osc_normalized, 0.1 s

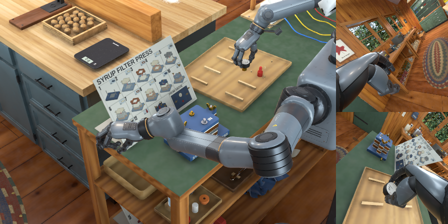R 507 -292 143, -1 0 -100, 42 91 0, 35, tips 17 21 123, 26 73 124, 6 72 124, -14 42 56. L 550 508 270, 38 25 -89, -77 -45 -46, 40, tips 17 -18 124, 26 -75 125, 6 -75 124, -13 -40 66. Base. Camera -220 1238 1294, 46 -61 -65, -81 -58 -3

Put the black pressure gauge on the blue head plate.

[0.008, 0.149, 0.031, 0.002, 0.003, 0.034, 0.58, 0.000, 0.000, 0.000, 0.000, 0.000, 0.000, 0.000, 0.000, 0.000, 0.000, 0.000, 0.000, 0.000, 0.000, 0.000, 0.000, 0.000, 0.000, 0.16, 0.000, 0.000, 0.000, 0.000, 0.000, 0.000, 0.000, 0.000, 0.000, 0.000, 0.000, 0.000, 0.000, 0.000, 0.000]
